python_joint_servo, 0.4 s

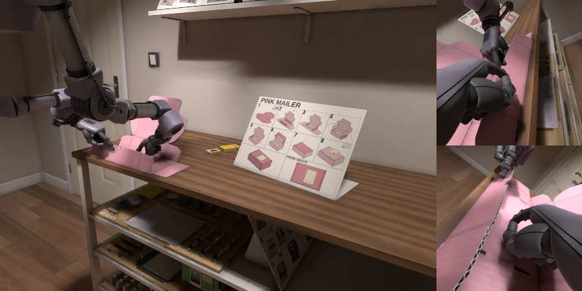R joints 15 -6 68 39 -76 -85, 466 -86 801, 2 13 -99, 19 97 13, 0, tips 33 78 94, 27 112 120, 5 41 64, -11 37 59, -27 36 54. L joints -7 -3 99 44 -73 -73, 389 113 839, 10 -20 -98, -40 89 -22, 0, tips 33 -78 94, 27 -112 120, 5 -40 64, -11 -38 58, -27 -36 54. Torso joints 672. Base. Camera -379 -879 1217, 84 47 -29, 49 -87 2
right.servo_j([0.256, -0.107, 1.190, 0.673, -1.324, -1.490])
right.gripper.move(0.000)
right.move_thumb(0.033, 0.078, 0.094)
right.move_index(0.027, 0.112, 0.120)
right.move_middle(0.005, 0.041, 0.064)
right.move_ring(-0.011, 0.037, 0.059)
right.move_little(-0.027, 0.036, 0.054)
left.servo_j([-0.118, -0.049, 1.725, 0.767, -1.280, -1.271])
left.gripper.move(0.000)
left.move_thumb(0.033, -0.078, 0.094)
left.move_index(0.027, -0.112, 0.120)
left.move_middle(0.005, -0.040, 0.064)
left.move_ring(-0.011, -0.038, 0.058)
left.move_little(-0.027, -0.036, 0.054)
torso.move(0.672)
base.move(0.000, 0.000, 0.000)

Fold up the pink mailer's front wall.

right.servo_j([0.248, -0.117, 1.184, 0.624, -1.320, -1.491])
right.move_index(0.025, 0.091, 0.127)
left.servo_j([-0.330, -0.010, 1.900, 0.775, -1.216, -1.324])
left.move_index(0.026, -0.109, 0.122)
left.move_little(-0.027, -0.036, 0.055)
